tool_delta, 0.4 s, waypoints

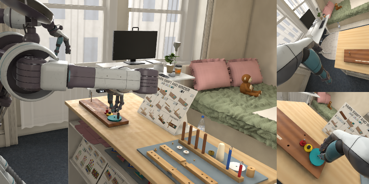R -106 660 1754, 0 100 0, 69 0 72, 7, tips 21 44 154, 34 70 154, 9 73 155. L -502 373 2027, 0 100 0, -38 0 -93, 119, tips 21 14 152, 30 -130 154, 6 -130 154. Base. Camera 755, 2 29 96, 100 -7 0

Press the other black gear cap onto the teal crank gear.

R501499506500500500493t500510497i499496499m499494497 L500500500 B500500500
